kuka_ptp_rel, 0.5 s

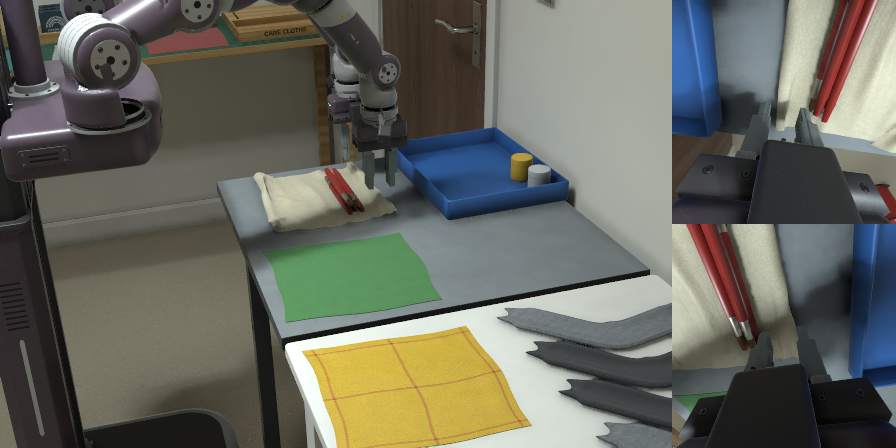R joints -16 68 4 71 4 37 -78, 545 -46 53, 0 4 -100, 100 0 0, 31. L joints -8 63 9 74 3 33 -84, 542 112 54, 1 -3 -100, -100 0 -1, 32. Torso joints 772. Base. Camera 70 -1647 766, 21 88 -43, 97 -25 -5

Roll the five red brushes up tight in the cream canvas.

R: PTP_REL {A1 0.68, A2 1.53, A3 -0.35, A4 -1.75, A5 -0.03, A6 0.56, A7 -0.64}
L: PTP_REL {A1 -1.65, A2 1.82, A3 -0.47, A4 -2.09, A5 0.79, A6 0.76, A7 1.01}
